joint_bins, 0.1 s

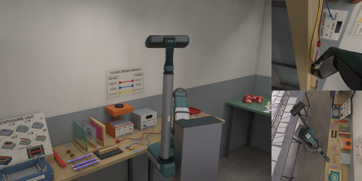R joints 26 62 106 -59 -59, 625 -296 15, 36 -75 -56, 93 31 19, 2, tips 15 34 124, 16 60 125, 6 44 73. Torso joints 704. Base. Camera -1131 736 936, 91 -33 -26, -34 -94 1

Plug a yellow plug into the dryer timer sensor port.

128 127 129 128 128 1 127 129 128 128 127 128 128 128 127 128 128 128 128
